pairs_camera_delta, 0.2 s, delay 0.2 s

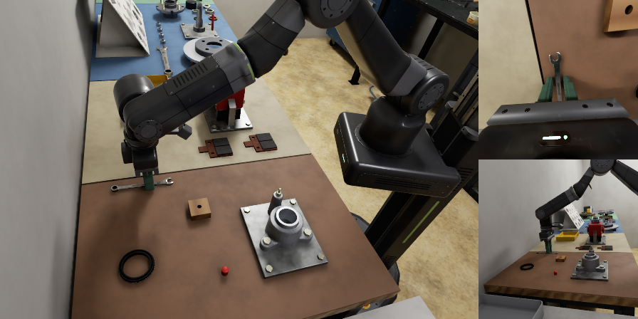R -212 50 736, -10 72 69, 28 68 -68, 21. Camera 580, 10 -72 -69

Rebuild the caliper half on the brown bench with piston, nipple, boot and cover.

position x=-1 y=+2 z=+2 grip=-21
